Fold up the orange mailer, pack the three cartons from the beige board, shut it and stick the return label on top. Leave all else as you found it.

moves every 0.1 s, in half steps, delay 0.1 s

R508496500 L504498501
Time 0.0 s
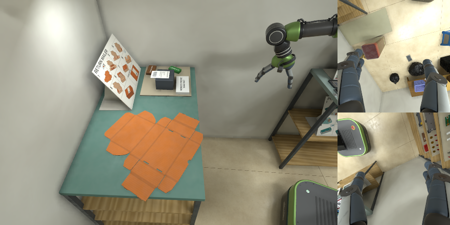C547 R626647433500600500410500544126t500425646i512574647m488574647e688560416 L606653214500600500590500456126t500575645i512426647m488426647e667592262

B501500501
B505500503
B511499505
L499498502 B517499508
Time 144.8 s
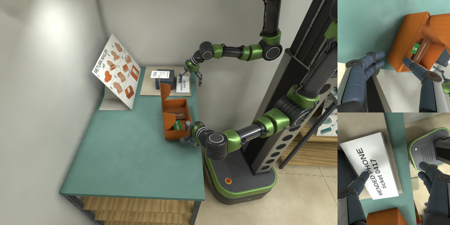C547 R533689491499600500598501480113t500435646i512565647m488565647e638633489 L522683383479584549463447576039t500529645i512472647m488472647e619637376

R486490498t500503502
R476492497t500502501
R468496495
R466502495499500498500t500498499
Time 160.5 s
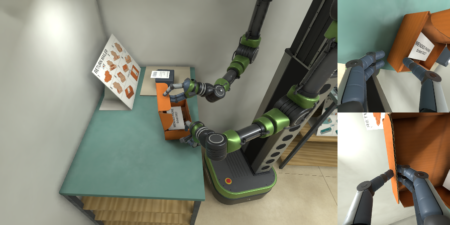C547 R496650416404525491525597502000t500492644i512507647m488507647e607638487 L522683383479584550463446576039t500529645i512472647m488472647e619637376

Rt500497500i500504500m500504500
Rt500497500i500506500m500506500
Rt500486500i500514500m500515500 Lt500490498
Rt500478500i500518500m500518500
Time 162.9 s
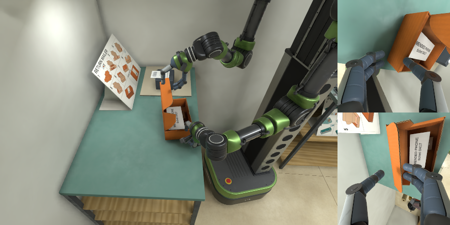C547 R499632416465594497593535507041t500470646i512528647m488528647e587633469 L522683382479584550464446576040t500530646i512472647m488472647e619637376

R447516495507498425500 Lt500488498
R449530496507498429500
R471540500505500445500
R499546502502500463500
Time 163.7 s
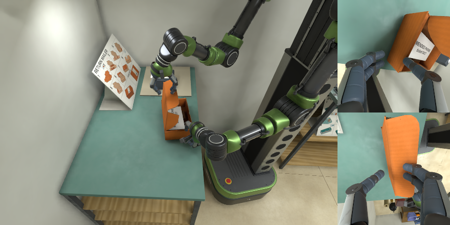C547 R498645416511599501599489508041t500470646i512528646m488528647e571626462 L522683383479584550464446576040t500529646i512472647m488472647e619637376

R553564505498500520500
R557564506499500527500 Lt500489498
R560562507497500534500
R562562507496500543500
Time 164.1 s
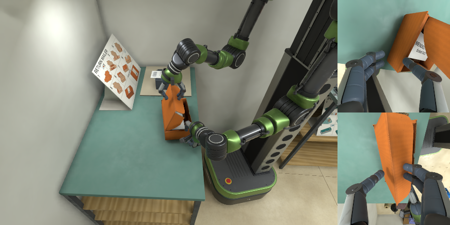C547 R505653416501600500600499508041t500470646i512528646m488529647e581631467 L522683383479584550463446576039t500529645i512472647m488472647e619637376

R562564507496500551500
R562566507496500559500i500499500m500499500
R556568508494500559500
R548568505495498555500t500501500 Lt500489499
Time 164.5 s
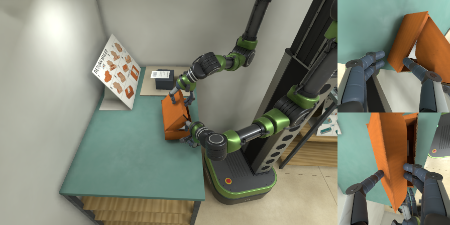C547 R515664417471596498595529507042t500470646i512529646m488529647e603637482 L522683383479584550463446576039t500529645i512472647m488472647e619637376

R532550503495498538500m500498500
R518532501498498522500m500498500
Rt500505499i500496499m500496499
R500506500t500507499i500495499m500494499 Lt500489498
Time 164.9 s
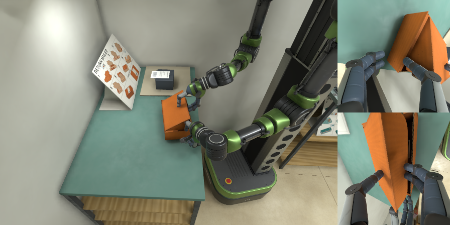C547 R519670418455589496589545507044t500469646i512530647m488530647e610638490 L522683383479584550463446576040t500529646i512472647m488472647e619637376

hold
hold
Ri500495499
R502510501t500503499i500497499m500497499 L503506503t500492499i500497500m500497500
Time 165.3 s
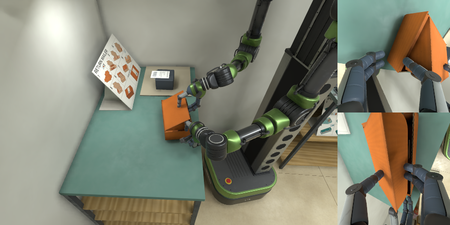C547 R519670418455589496589545507042t500470645i512529647m488530647e610638490 L522683383479584550463446576040t500529646i512472647m488472647e619637376

R508522500t500499500i500501500m500501500 L503488503t500493499
R516530502500500492500t500498500i500502500m500502500 L505468495m500498500
R522530502503500476500t500497500i500503500m500503500 L505450481t500495499
R524528503504500464500t500497500i500502500 L506438456t500504500
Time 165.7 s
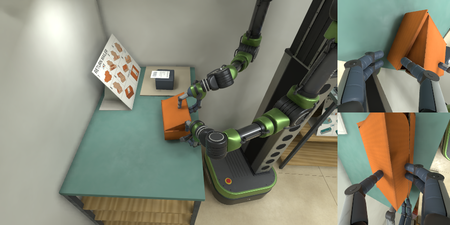C547 R521673418458591496590542507049t500466645i512532647m488532647e610638491 L523679382480585548463448577036t500523645i512470647m488470647e619637376

R526534503504500455500 L507436429t500508501
R522530502503498459500t500501500 L508448427t500508501
R520530504503498468500t500501500i500499500 L506466448
R516524502502498478500t500505499i500497499m500497499
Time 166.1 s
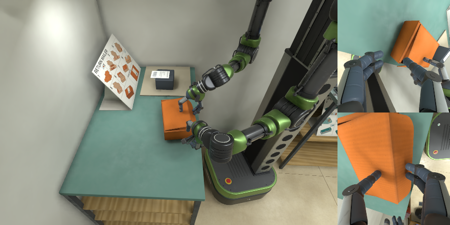C547 R525679418479598498597521508053t500463645i512533647m488534647e607638487 L523671371480585548462448577044t500531646i512470647m488470647e616637374

R510516503501500488500t500508499i500494499m500494499
Rt500511499i500494499m500493499
Ri500495499 L502498501
Rt500514498i500496499m500496499
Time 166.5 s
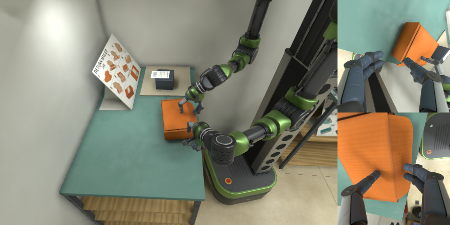C547 R525679418483598498598517508049t500462645i512528646m488528646e607638486 L524670370480585548462448577044t500531646i512470647m488470647e616637373

Rt500505500i500505501m500505501
Rt500505500m500506501
Rt500505501
R505500504500500494500t500507500 L500510516t500498500i500502500m500501500
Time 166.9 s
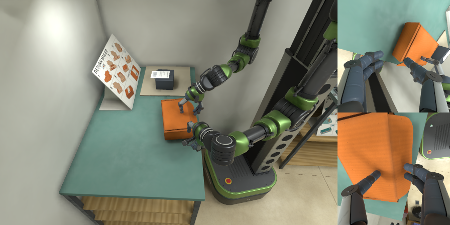C547 R525679418482598498598518508053t500462645i512532646m488531647e607638487 L524670370480585548462448577044t500531646i512470647m488470647e616637373

R503478503501500488500t500508500 L494532542t500493498i500505499m500505499
R499454502502500484500t500510500i500501500m500501500 L493550562t500497500i500502500m500502500
R494434498501502482500 L494556567500502500500t500493498i500506499m500506499
R492426500501502482500 L495550553t500502501i500499501m500500501
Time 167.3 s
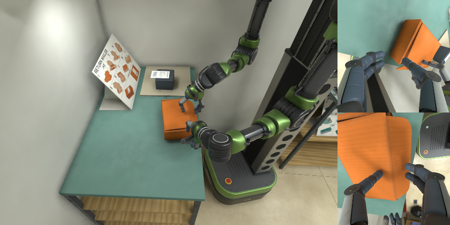C547 R525674418489599499599511508047t500469646i512533647m488533647e605637484 L523676378481585548463448577037t500527645i512473646m488473646e618637375

R490426499501500482500 L499540533i500499500
R484428500502500484500t500501500 L501534517
R476430497502500486500t500499500 L502530509m500499500
R476442497501500490500t500498500 L500524506
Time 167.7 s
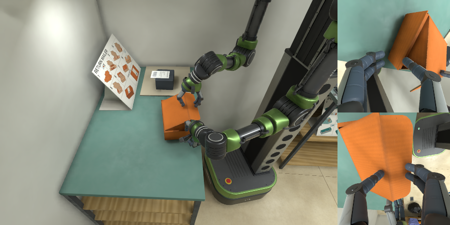C547 R523663418498600500600501508046t500470646i512533647m488533647e598636478 L522683382481585548463448577039t500529646i512472646m488473647e618637376

Rt500496500 L501514504
R493484502501500496500
Rt500497500
hold
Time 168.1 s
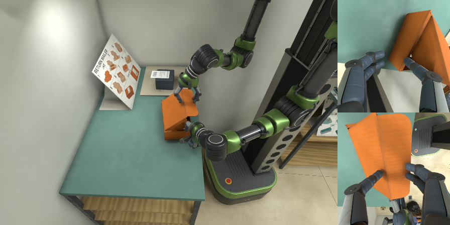C547 R521658417501600500600499508049t500467646i512533647m488533647e594635475 L522683382480585549464447577041t500531645i512472646m488472647e618637376

Lt500498500
hold
Lt500497500
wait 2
Lt500497501
hold
Lt500496501
R499500504
hold
R501498502499500502500t500496500i500504500m500504500
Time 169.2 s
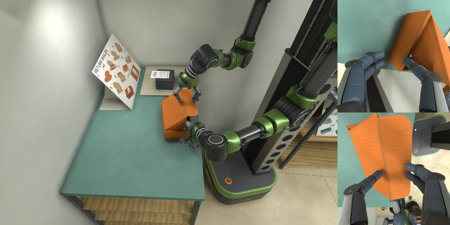C547 R521658418502600501600498508050t500466646i512533647m488533647e594635475 L522683382480584550464446576041t500530646i512472646m488472647e618637376

R508492502498500516500t500494500i500506500m500506500
R513486504496500530500 Lt500496500
R519484505496498543500
R524486505495498546500
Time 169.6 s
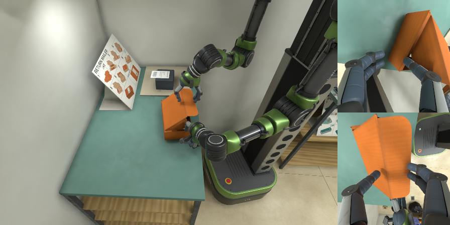C547 R522657418489599499599511507060t500461646i512538647m488538647e599637478 L522683382480584550464446576040t500530646i512472646m488472647e618637376

R524490505497498549500
R522496504495500548500
R514498502496500536500
R508500502
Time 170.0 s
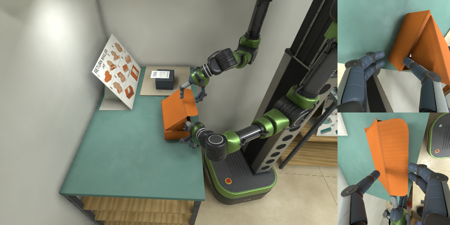C547 R525655418466594498594534507061t500460646i512538647m488538647e606638486 L522683382480584550464446576040t500530646i512472646m488472647e618637376

hold
Lt500495500
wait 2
R498502501 Lt500495499
R494506500
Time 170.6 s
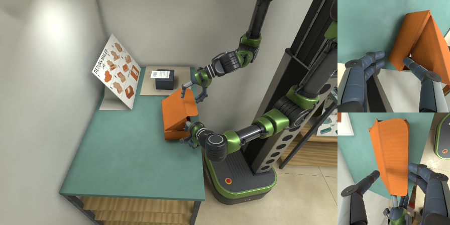C547 R525655418461592497592539507061t500460646i512538647m488538647e609638489 L522683382480584550464446576040t500529646i512472646m488472647e618637376

R488516499
R484526498
R480532498
R477534500499500502500
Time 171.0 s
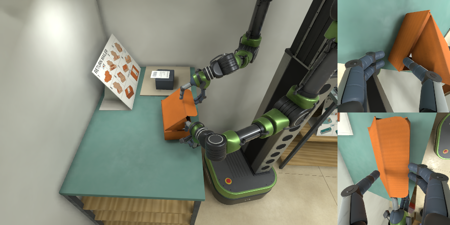C547 R523659418461592497592539507062t500460646i512539647m488539647e609638489 L522683382480584550464447576040t500529645i512472646m488472647e618637376

R475534499499500504500
R473534499498500506500 Lt500495500
R471532498
R469530500
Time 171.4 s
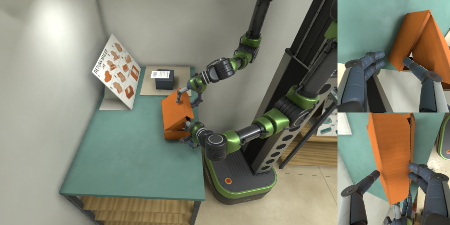C547 R519663418459591497591541507062t500460646i512540647m488540647e609638489 L522683382480585549464447576040t500529645i512472646m488472647e618637376

R469526498501500496500
R471524498502500486500 Lt500495500
R477522500503500474500m500498500
R484522500502500463500i500498500
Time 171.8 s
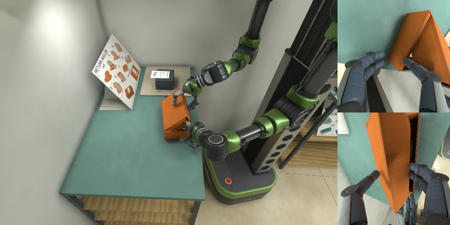C547 R515668417465594497593535507063t500460646i512540647m488540647e605637485 L522683382480585549464447576040t500529645i512472646m488472647e618637376

R490524499503500461500
R496526501503500466500 Lt500495500
R506528502501500482500m500497500
R513528504501500498500i500497500
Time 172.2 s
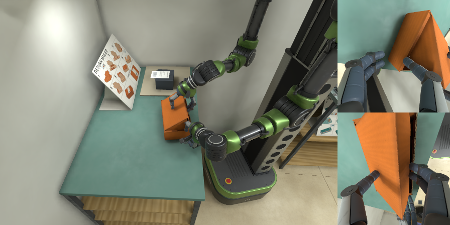C547 R514672417482598499598518508064t500459645i512540647m488541647e600637480 L522683382480584550464447576040t500529645i512472646m488472647e618637376

R513524504t500501500i500498500m500498500
R510516503t500505500i500496500m500496500
Rt500507500i500495500
Rm500495499
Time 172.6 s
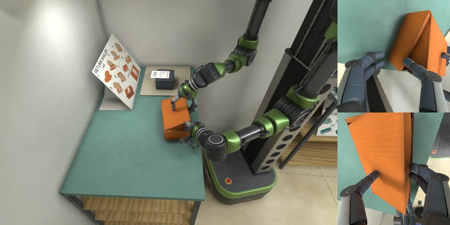C547 R516674417480598499598520508065t500459645i512541647m488541647e602637482 L522683382480584550464447576040t500529646i512472646m488472647e618637376

hold
hold
Ri500495499 Lt500494500
R501504502499500496500m500495500
R499506502501500490500
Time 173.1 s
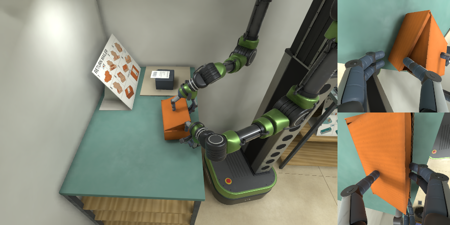C547 R516674417480598499598520508064t500460645i512540647m488540646e602637482 L522683382480584550464446576040t500529646i512472646m488472647e618637376

R498508501502500486500
R498510501501500482500
R505510504502500484500t500504500i500496500m500496500
R520510504501500490500t500502500i500497500m500497500
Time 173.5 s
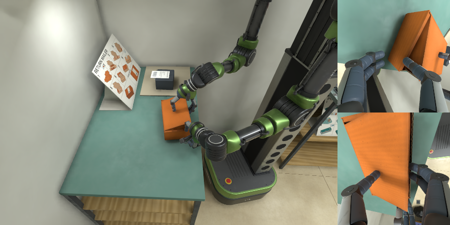C547 R515675417486599499599514508062t500462645i512540646m488540647e600637480 L522683382480584550464446576040t500529646i512472646m488472647e618637376

R534512505501500498500t500501500i500498500m500498500 L501502504t500497500i500497500m500497500
R544514506499500502500i500498500m500498500 L501482504t500498500
R546516507499498504500t500499500i500501500m500501500 L501462496i500498500
R546518507501498504500 L503444482t500500499
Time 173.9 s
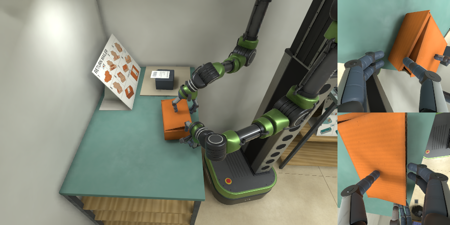C547 R520677418487599499599513508061t500460645i512538647m488538647e603637483 L522682382481585549464447577040t500528646i512470646m488470647e618637376

R542520506499500504500 L506446471t500503500
Rt500502500 L507464475t500504500
hold
Rt500504500
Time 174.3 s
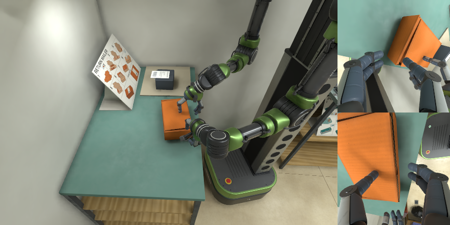C547 R525679418484599498598516508065t500457645i512539647m488539647e606638486 L523675378481585548463448577043t500530646i512470646m488470647e618637375

hold
Rt500505500
R502498501500500500500t500505500
Rt500505500
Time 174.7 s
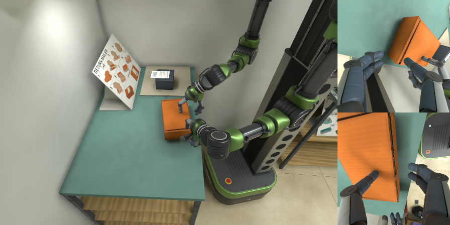C547 R525679418484599498598516508064t500458645i512539647m488539647e606638486 L523674378481585548463448577044t500531646i512470646m488470647e618637375

hold
hold
R501500502
R503502503 L503496497
R505506504t500501500 L502488484
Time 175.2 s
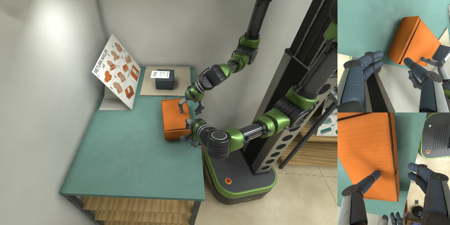C547 R525679418484599498598516508060t500462645i512539647m488539647e606638486 L523674378481585548463448577044t500531646i512470646m488470647e618637375

R507510504499500502500t500499500 L503478468
R509514505501498502500 L504472457
R509516505 L504472457
hold
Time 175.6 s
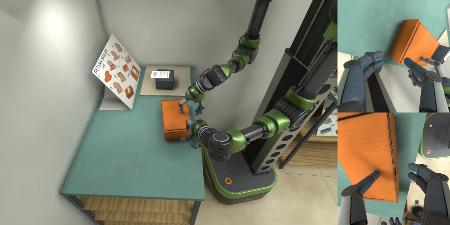C547 R526680418483599498598517508062t500460645i512539647m488539647e607638487 L523671373481585548463448577044t500531646i512470646m488470647e616637373

R506506502500500500500 L502490486
R504502501t500501500
Rt500501500 L502498501
hold
